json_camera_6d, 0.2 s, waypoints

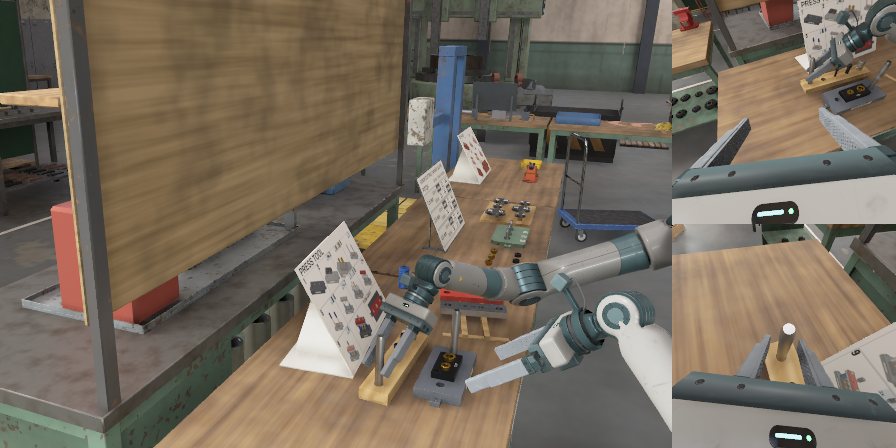R 94 324 1409, -53 82 -21, -65 -23 73, 50. L 275 256 1105, -65 46 60, 56 -24 79, 128. Base. Camera 798, 2 -96 -29
{"right": {"position": [0.094, 0.324, 1.409], "rotation": [-0.545, -0.526, -0.653, -0.648, -0.231, 0.726], "gripper": 0.050}, "left": {"position": [0.275, 0.256, 1.105], "rotation": [-0.503, -0.858, 0.103, 0.565, -0.235, 0.791], "gripper": 0.128}, "base": [0.000, 0.000, 0.000]}

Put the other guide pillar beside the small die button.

{"right": {"position": [0.094, 0.323, 1.408], "rotation": [-0.542, -0.523, -0.658, -0.648, -0.239, 0.723], "gripper": 0.010}, "left": {"position": [0.275, 0.257, 1.105], "rotation": [-0.502, -0.858, 0.103, 0.565, -0.236, 0.791], "gripper": 0.128}, "base": [0.000, 0.000, 0.000]}
